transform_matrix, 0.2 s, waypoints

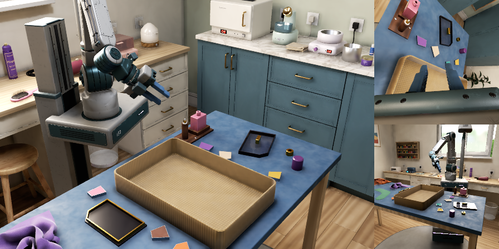R 381 -132 255, 59 44 -67, 74 4 68, 34. Base. Camera 884 -1238 783, -31 83 -46, 94 35 -1
matrix: -0.328 0.735 0.593 0.381 0.897 0.044 0.441 -0.132 0.298 0.676 -0.674 0.255; gripper: 0.034
base: 0.000 0.000 0.000

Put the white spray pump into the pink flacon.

matrix: -0.496 0.681 0.539 0.386 0.866 0.338 0.369 -0.098 0.069 0.650 -0.757 0.238
